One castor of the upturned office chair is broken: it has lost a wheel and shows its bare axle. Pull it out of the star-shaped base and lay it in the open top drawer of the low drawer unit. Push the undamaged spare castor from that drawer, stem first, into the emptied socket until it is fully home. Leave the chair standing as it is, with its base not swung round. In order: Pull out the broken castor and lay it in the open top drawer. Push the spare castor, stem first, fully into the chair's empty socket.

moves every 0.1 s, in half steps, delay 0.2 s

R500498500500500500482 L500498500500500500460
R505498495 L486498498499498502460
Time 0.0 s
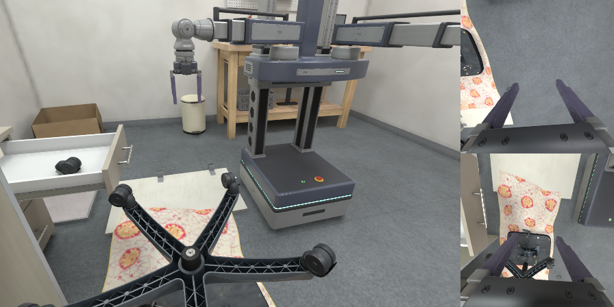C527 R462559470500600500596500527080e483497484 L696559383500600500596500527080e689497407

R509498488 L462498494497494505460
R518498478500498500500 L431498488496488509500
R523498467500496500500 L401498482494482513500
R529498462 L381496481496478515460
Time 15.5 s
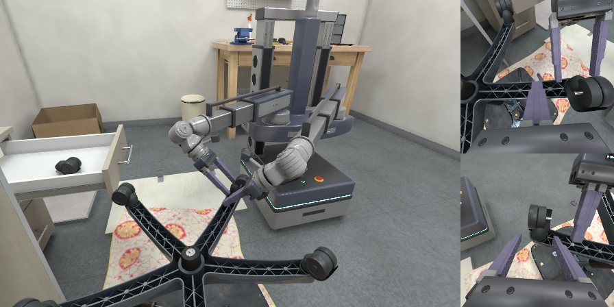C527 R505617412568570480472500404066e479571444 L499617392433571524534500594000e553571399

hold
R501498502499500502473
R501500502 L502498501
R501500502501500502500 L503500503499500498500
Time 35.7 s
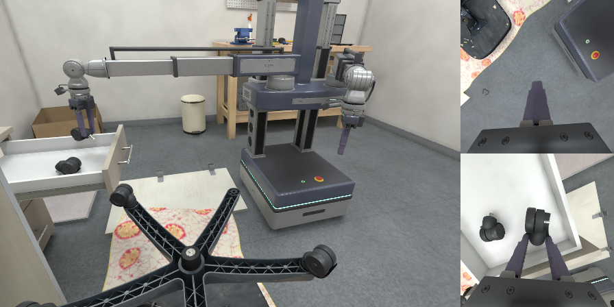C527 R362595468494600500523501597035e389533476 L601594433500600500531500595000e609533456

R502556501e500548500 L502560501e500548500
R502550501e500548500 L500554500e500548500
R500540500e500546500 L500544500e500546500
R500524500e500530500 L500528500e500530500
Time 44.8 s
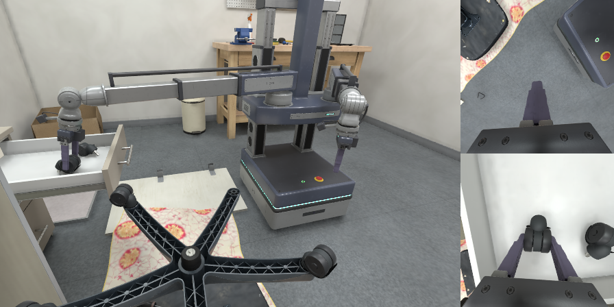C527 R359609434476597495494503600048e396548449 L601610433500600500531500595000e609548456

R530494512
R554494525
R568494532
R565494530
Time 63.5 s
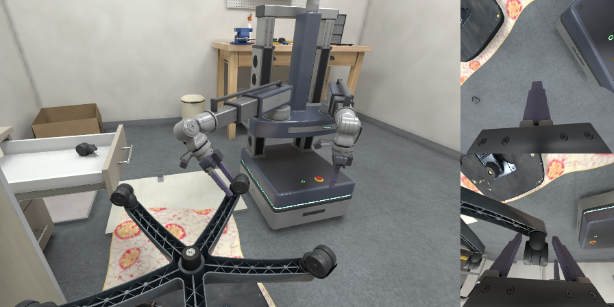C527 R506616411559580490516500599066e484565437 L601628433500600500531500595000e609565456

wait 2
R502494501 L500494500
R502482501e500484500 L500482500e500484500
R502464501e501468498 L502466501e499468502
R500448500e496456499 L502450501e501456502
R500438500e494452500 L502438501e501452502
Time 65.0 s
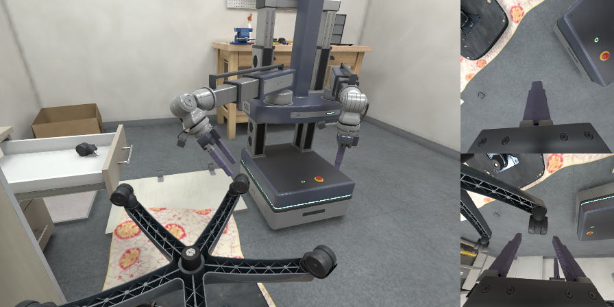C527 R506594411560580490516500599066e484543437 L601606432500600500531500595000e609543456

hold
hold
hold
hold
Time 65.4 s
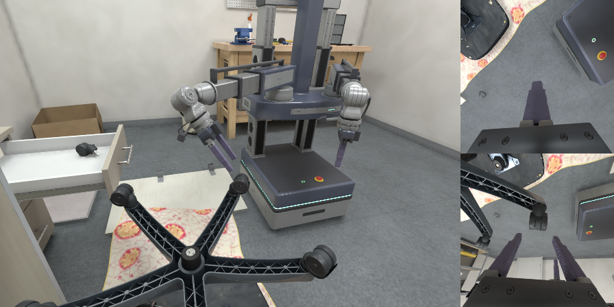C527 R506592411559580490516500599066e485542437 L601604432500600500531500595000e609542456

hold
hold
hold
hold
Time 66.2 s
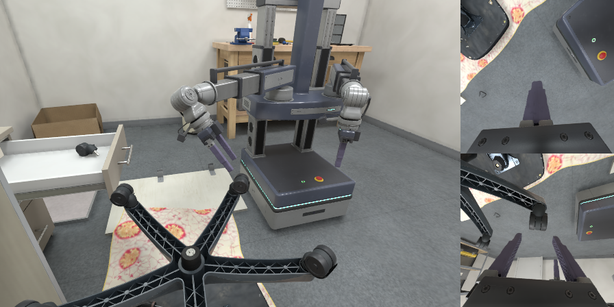C527 R506592411559580490516500599066e484542437 L601604432500600500531500595000e609542456

done
